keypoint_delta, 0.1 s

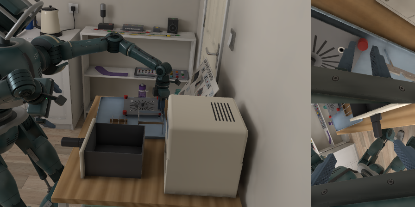R -301 507 959, 17 70 69, -4 71 -71, 110. L 67 756 1472, 0 100 0, 24 0 -97, 30. Base. Camera 1587, 2 44 90, 100 -5 0

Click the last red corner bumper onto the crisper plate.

R500501500 L500500500502500496500500504 B500500500
